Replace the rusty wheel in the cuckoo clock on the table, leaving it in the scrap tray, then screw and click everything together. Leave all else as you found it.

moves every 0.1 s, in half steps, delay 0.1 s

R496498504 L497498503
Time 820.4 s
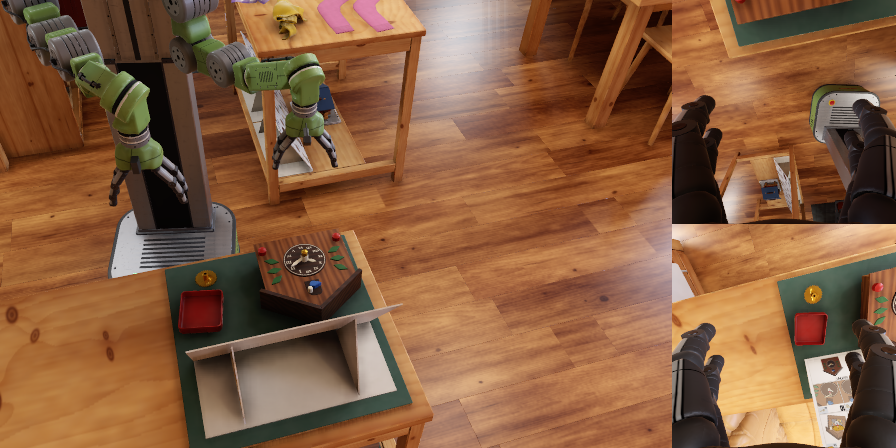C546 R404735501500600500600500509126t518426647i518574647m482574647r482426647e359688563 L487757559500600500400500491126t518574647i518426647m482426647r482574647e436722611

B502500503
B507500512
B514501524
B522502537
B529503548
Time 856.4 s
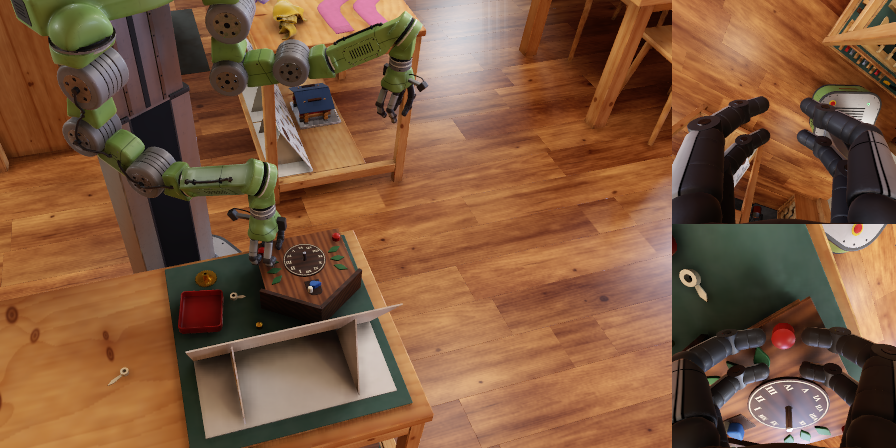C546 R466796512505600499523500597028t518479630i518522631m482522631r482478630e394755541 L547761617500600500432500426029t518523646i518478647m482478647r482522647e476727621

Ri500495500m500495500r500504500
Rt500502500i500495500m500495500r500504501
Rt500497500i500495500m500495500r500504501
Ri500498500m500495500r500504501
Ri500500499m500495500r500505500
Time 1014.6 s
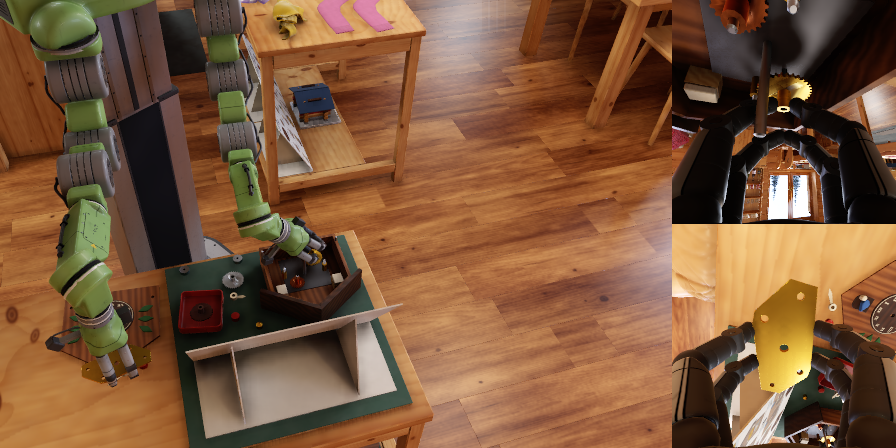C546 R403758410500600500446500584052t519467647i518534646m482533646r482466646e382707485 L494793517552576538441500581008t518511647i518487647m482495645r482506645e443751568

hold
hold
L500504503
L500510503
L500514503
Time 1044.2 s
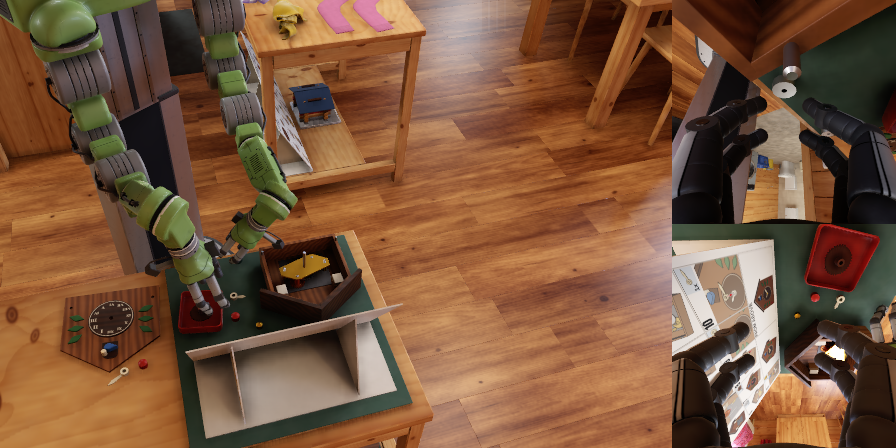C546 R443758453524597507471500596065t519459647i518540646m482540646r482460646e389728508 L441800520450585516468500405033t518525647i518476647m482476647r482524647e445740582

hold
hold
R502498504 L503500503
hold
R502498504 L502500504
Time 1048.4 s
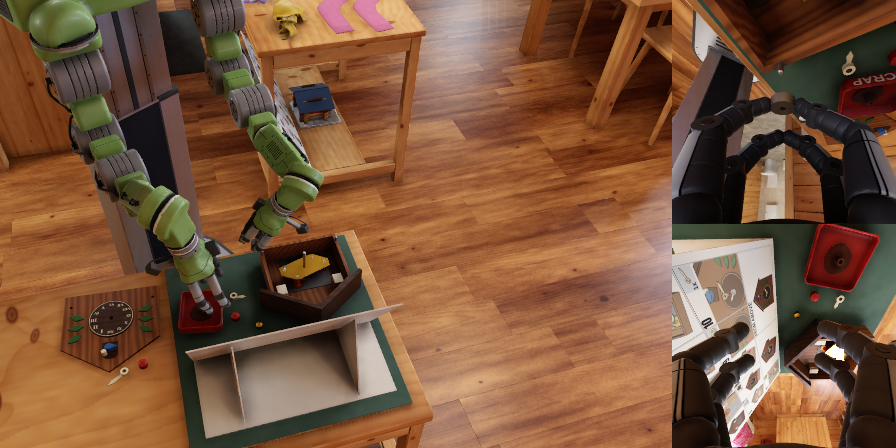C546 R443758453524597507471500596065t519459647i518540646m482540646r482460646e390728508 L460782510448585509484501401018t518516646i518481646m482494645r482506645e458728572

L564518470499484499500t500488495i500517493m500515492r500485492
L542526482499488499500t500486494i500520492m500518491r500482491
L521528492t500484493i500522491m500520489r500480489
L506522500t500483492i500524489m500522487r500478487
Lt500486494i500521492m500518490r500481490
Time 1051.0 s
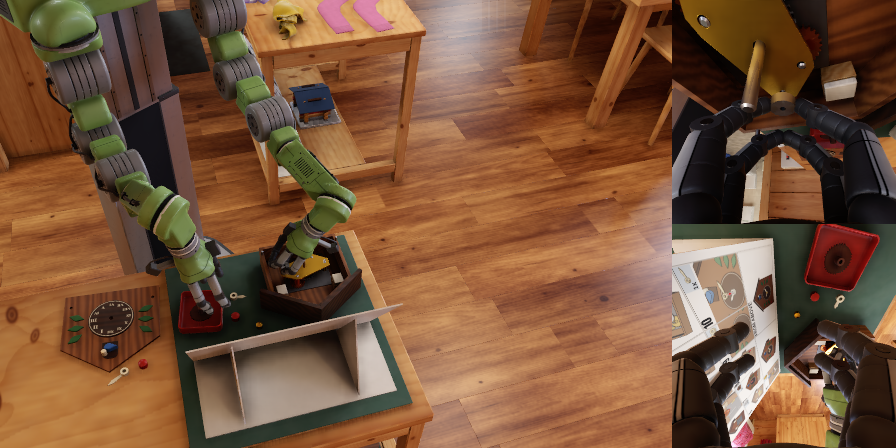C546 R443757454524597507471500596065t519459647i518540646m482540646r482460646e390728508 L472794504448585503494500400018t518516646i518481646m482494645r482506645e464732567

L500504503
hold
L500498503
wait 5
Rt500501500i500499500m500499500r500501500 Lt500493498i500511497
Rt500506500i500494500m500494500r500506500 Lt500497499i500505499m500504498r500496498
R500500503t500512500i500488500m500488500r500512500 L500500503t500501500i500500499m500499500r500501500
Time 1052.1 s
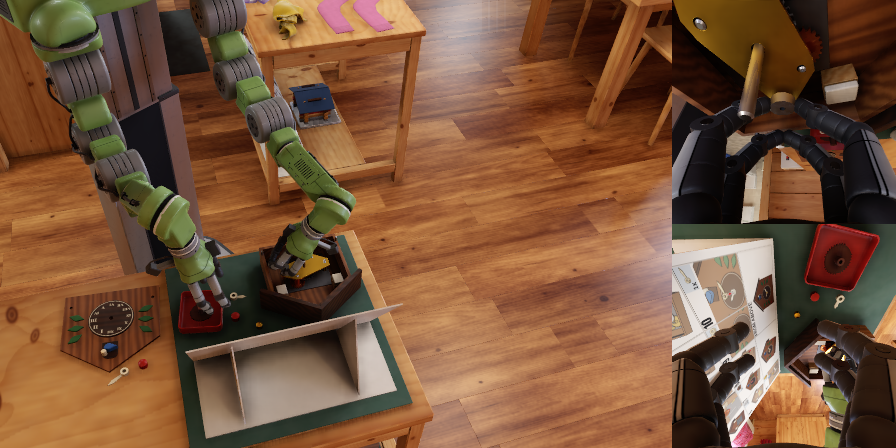C546 R443757454524597507471500596062t519461647i518539646m482539646r482461647e390728508 L472795504448585503494500400019t518516646i518481646m482494645r482506645e464733567

Rt500512500i500488500m500488500r500512500e500494500 L500500503i500499500
R500496503t500512500i500488500m500488500r500512500 L500498503t500502500i500499500m500498500r500502500
Rt500503499i500496499m500496499r500504499 L500496503t500502500i500498500m500498500r500502500
R499498504t500509497i500488497m500488497r500512497 L499494504t500503500i500497500m500497500r500503500
Rt500503500i500497500m500497500r500503500 L497476503t500508500i500492500m500487501r500514501
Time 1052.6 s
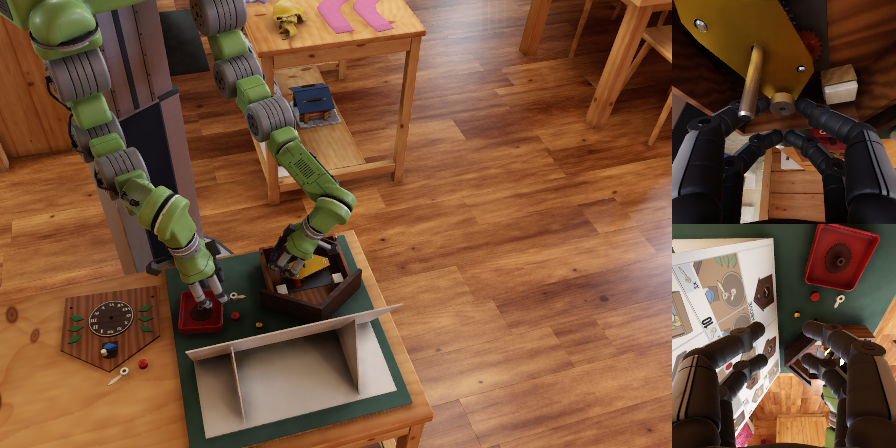C546 R443757454524597507471500596033t519475646i518524646m482524646r482476646e389727509 L472794504448585503494500400025t518519646i518478646m482491646r482509645e464732567

Rt500505499i500494499m500494499r500506499 L492458503499502499500t500506500i500494500m500485501r500515501
Rt500498502i500502502m500502502r500498502 L465444505499506499500t500503500i500497500
Rt500499501 L432446511498508496500i500501500m500493500
Ri500502501 L404464514498510493500i500503500
Rr500499500 L389484516498512493500r500501500
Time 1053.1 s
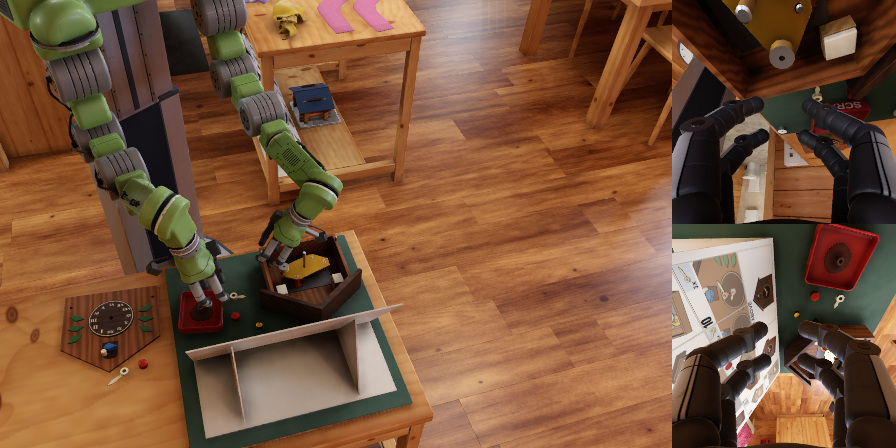C546 R443757454524597508471500596029t519477647i518522647m482522647r482478647e389727509 L461783505451587504490499401034t518524646i518474646m482476646r482524647e456731572

L383496516500514494500r500501500
L383500516500514494500
L383502516500514494500
L383502516500514494500
L385504518500514494500
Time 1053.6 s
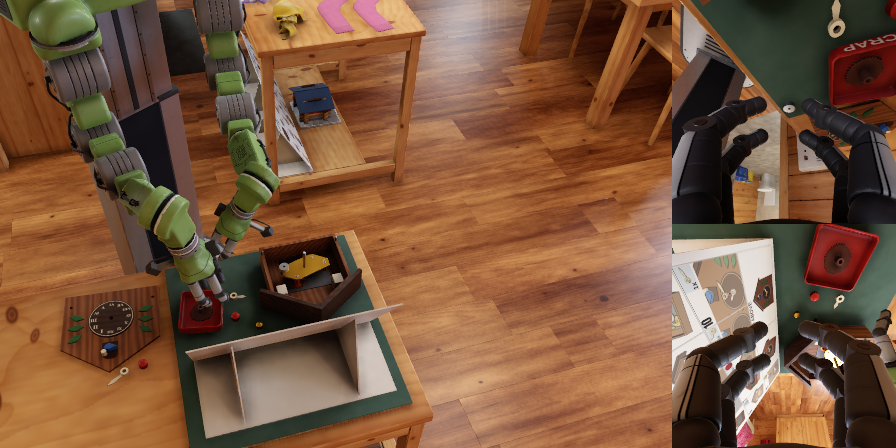C546 R443757454524597508471500596029t519478647i518522647m482522647r482477646e389727509 L430783508458590509477499403033t518524646i518475646m482476646r482524647e440737577

L389512516498514496500
Re501494499 L408538513498512496500
L432564511500508497500
L462576508499504499500
L483566503
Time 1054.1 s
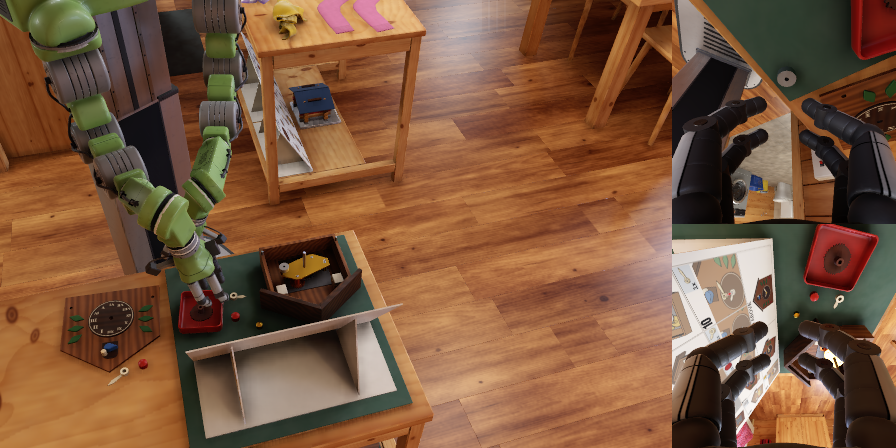C546 R443757454524597508471500596029t519478647i518522647m482522647r482477646e389726509 L409795510463592512468500405033t518524646i518476646m482476646r482524647e431745579

L497540503499500501500
L500514503
hold
hold
hold
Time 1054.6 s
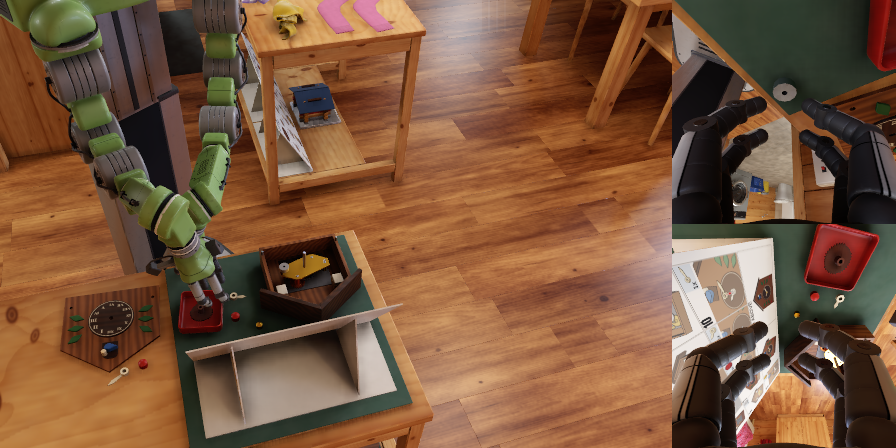C546 R443757454524597507471500596029t519478647i518522647m482522647r482477646e389726509 L408800510463592512468500405033t518524646i518475646m482476646r482524647e431747580

L501512501e501514496
L503524500
L501524501
L500516503
L500510503
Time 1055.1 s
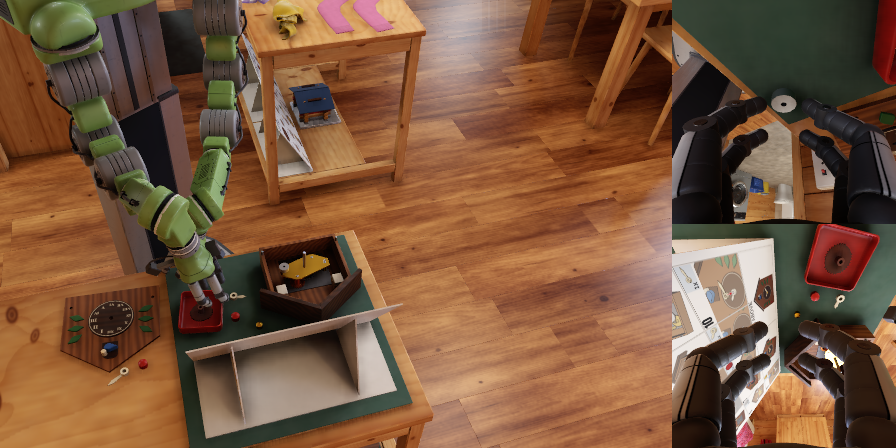C546 R443757453524597507471500596029t519478647i518522647m482522647r482477646e389727509 L408805510463592512468500405033t518524646i518475646m482476646r482524647e431750580

hold
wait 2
Lt500496500i500504500m500504500r500495500
hold
Lt500496500i500504500m500504500r500495500
Lt500496500i500504500m500504500r500495500
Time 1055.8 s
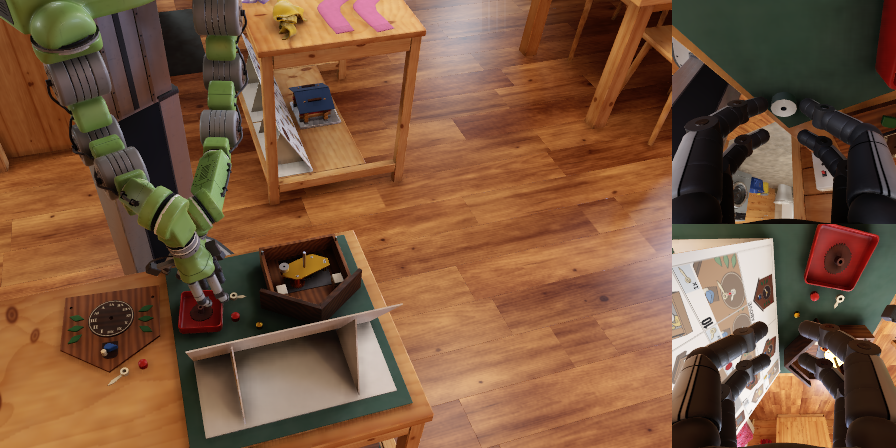C546 R443757454524597507471500596029t519478647i518522647m482522647r482477646e389727509 L409805510463592512468499405026t518521646i518478646m482479646r482521647e431750580

Lt500496500i500504500m500504500r500495500
Lt500496500i500504500m500504500r500495500
Lt500501500i500499500m500504500r500495500
Lm500504500r500495500
Lm500504500r500495500
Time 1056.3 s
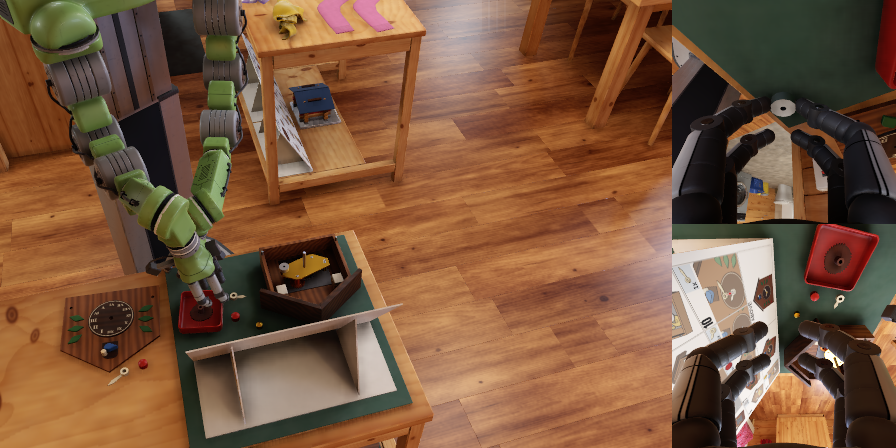C546 R443757454524597507471500596029t519478647i518522647m482522647r482477646e389727509 L409805510463592512468499405022t518518647i518480647m482484646r482514647e431750580

Lm500504500r500495500
Lm500504500r500495500
Lm500504500r500495500
Lm500505500r500495500
Lm500505500
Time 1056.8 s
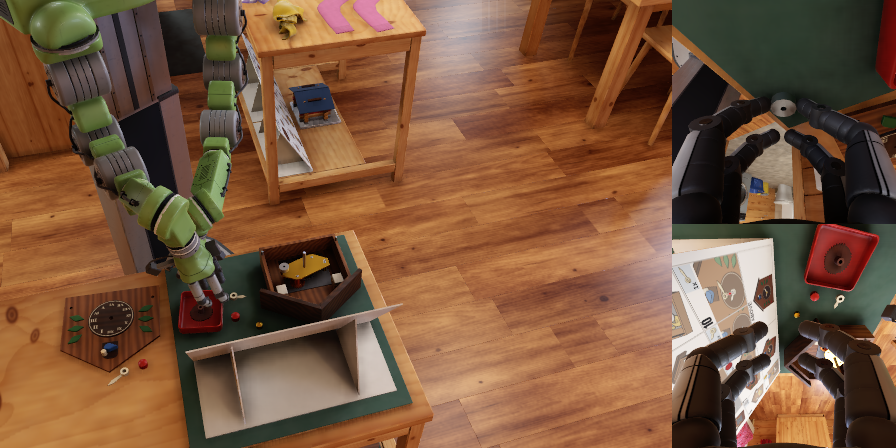C546 R443757454524597507471500596029t519478647i518522647m482522647r482477646e389727509 L408805510463592512468499405023t518519646i518480646m482490646r482507647e431750580

Lm500505500
Lt500497499i500504499m500504498r500495497
Lt500490496i500514495m500514493r500484492
Lt500484494i500523491m500522488r500476487
L500490503r500477487
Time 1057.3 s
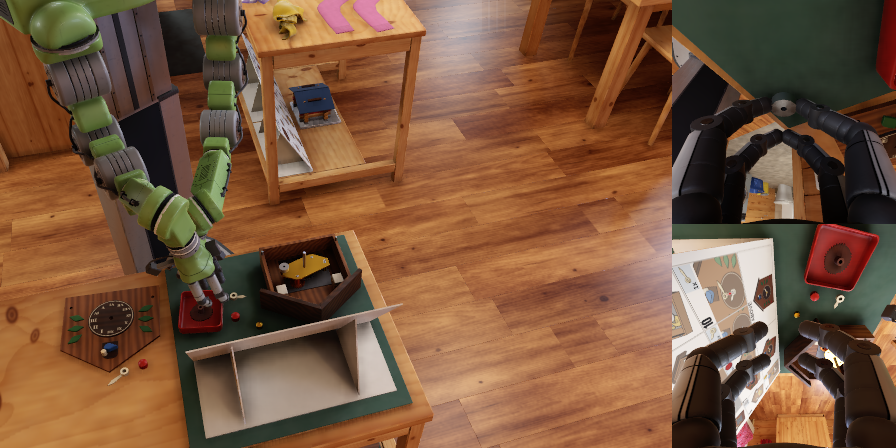C546 R443757454524597507471500596029t519478647i518522647m482522647r482477646e389727509 L408806510463592512468499405018t518517646i518482645m482493646r482504646e431750580

L500476503m500522488
L503452503t500485494i500521491r500477487
L507424501i500522491m500523487
L521410501500498500500t500484493i500523490m500524486r500476485
L544414500501496499500i500524490m500525486r500475485
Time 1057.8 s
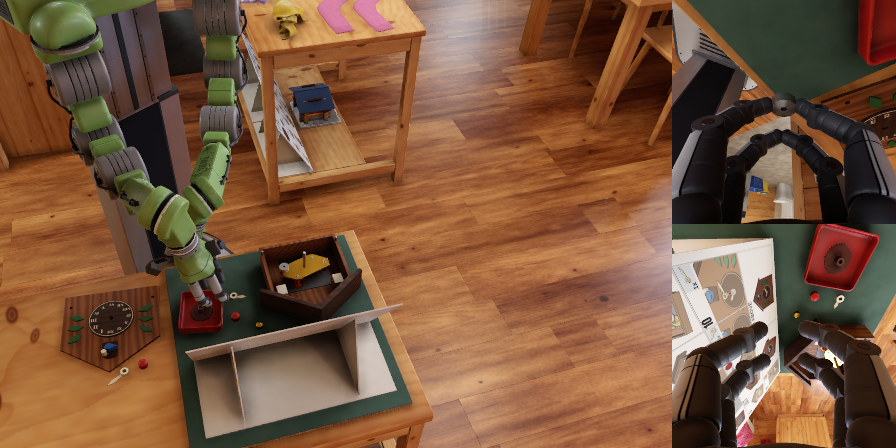C546 R443757454524597508471500596029t519478647i518522647m482522647r482477646e389727509 L411791510463592511469499405017t518516646i518483645m482493646r482503646e432745579

L571440501501494499500
L592478499501494499500
L602508500500492500500
L602524500500492500500
L603524501501494499500
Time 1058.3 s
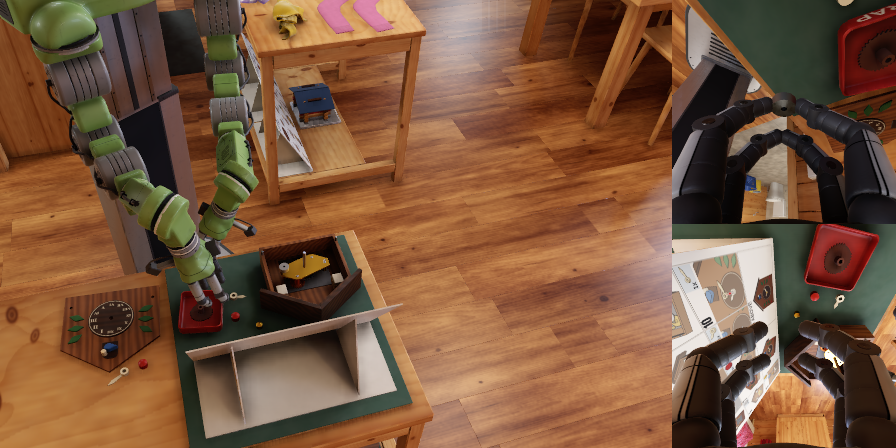C546 R443757454524597507471500596029t519478647i518522647m482522647r482477646e389727509 L433787509462592509476499403017t518516646i518483646m482493646r482503646e440740579

L603512504501496499500
L602490508
L595466513
L594452511499498499500
L596456508499496499500
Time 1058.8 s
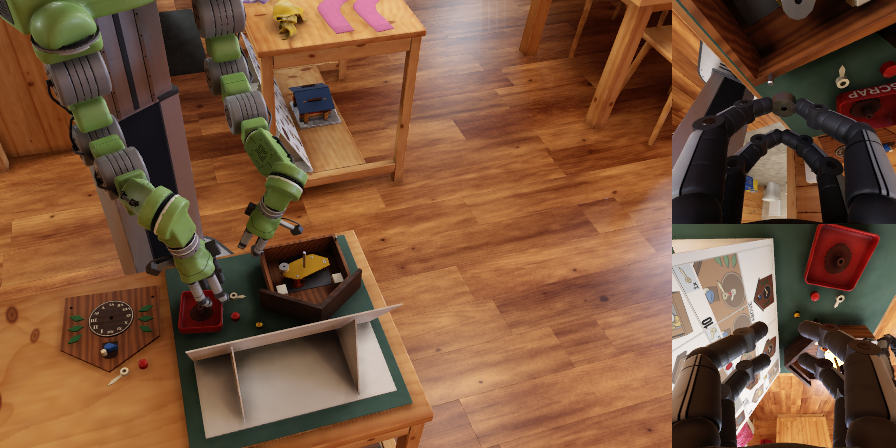C546 R443757454524597507471500596029t519478647i518522647m482522647r482477646e389727509 L459783511462592508478500402017t518516646i518483646m482493646r482503646e451732576

L602470505501492499500
L603482501501488499500
L603494498500486500500
L603504498499486499500
L592520499499486499500
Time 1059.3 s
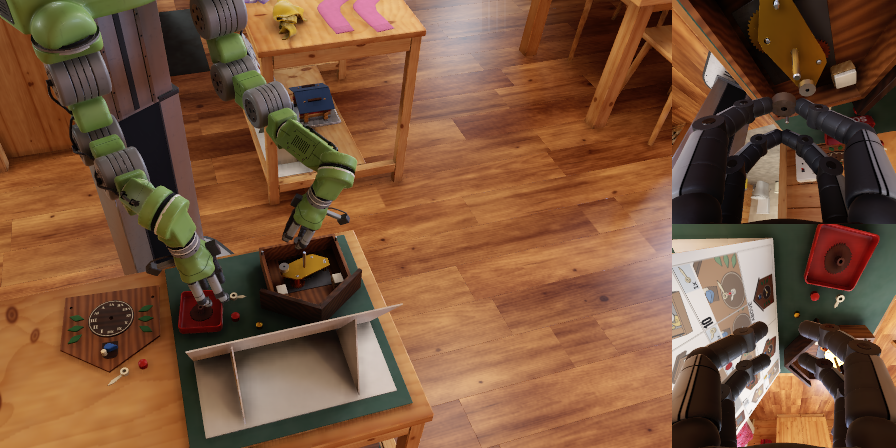C546 R443757454524597507471500596029t519478647i518522647m482522647r482477646e389727509 L487779512461592505488500401017t518516646i518483646m482493646r482503646e466725572

L569534499499490499500
L542542502500492497500
L518538501
L503526500
hold
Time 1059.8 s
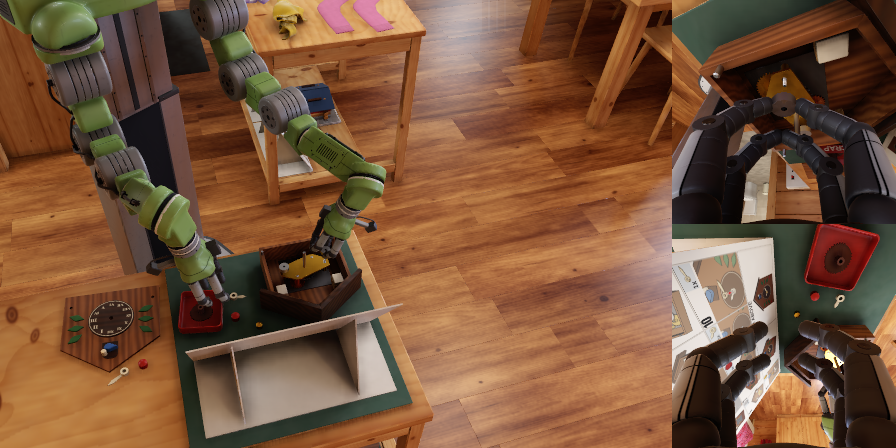C546 R443757454524597507471500596029t519478647i518522647m482522647r482477646e389727509 L497788511461592503494501400017t518516646i518483646m482493646r482503646e473727570

L497502503
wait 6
L497498503
hold
hold
hold
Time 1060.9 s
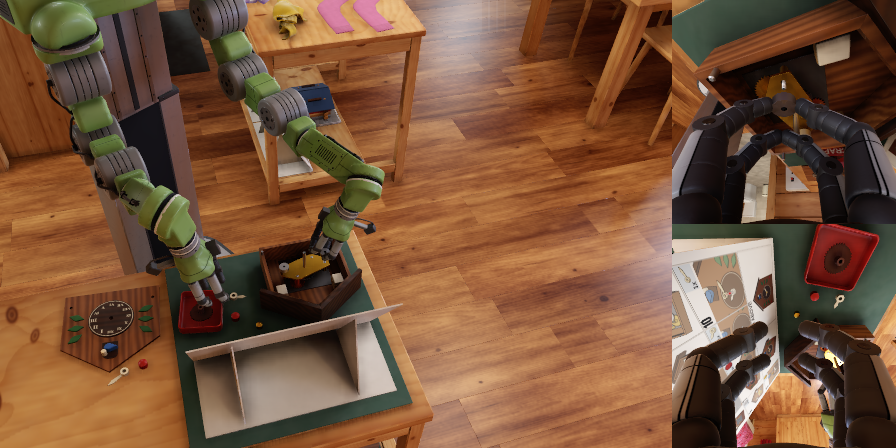C546 R443757454524597507471500596029t519478647i518522647m482522647r482477646e389727509 L497789511461592503494500400017t518516646i518483646m482493646r482503646e472728570

L500500503
L500504503
L499506501499502501500
L497508503
L499508504
L499508504
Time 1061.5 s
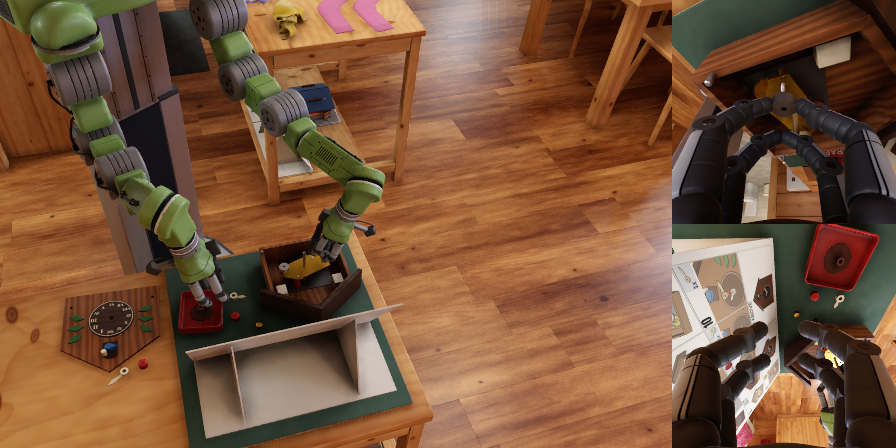C546 R443757454524597507471500596029t519478647i518522647m482522647r482477646e389727509 L497791511461592503493500400017t518516646i518483646m482493646r482503646e473729570

L500506503
L499504501
L499502501
L497502503
L499504504
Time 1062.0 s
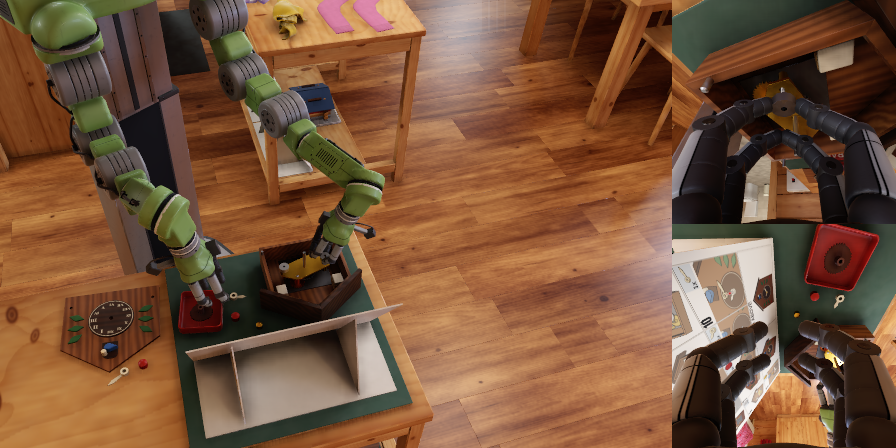C546 R443757454524597507471500596029t519478647i518522647m482522647r482477646e389727509 L497792511461592503493500400017t518516646i518483646m482493646r482503646e473730570

L499504504
L500504503
L499506501
L499506501
R499498501 L499506501
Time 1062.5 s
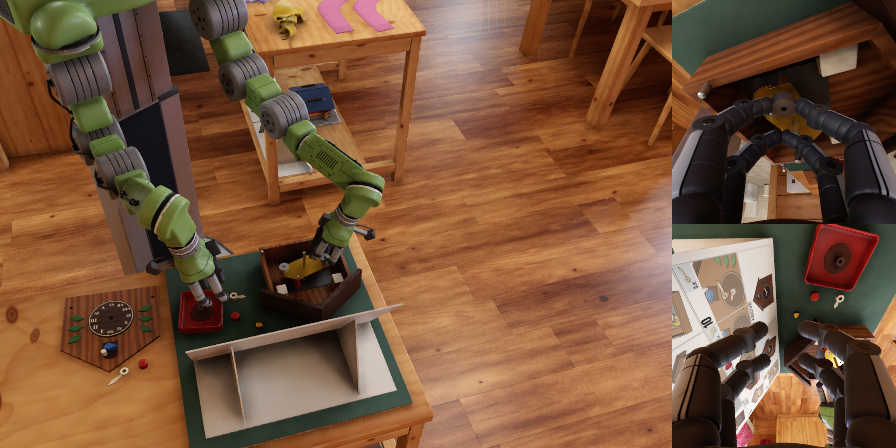C546 R443757454524597507471500596029t519478647i518522647m482522647r482477646e389727509 L497794511461592503493500400017t518516646i518483646m482493646r482503646e473731569

L500504503
hold
hold
hold
Rr500501500 L499500501t500492497i500513496m500513494r500487494
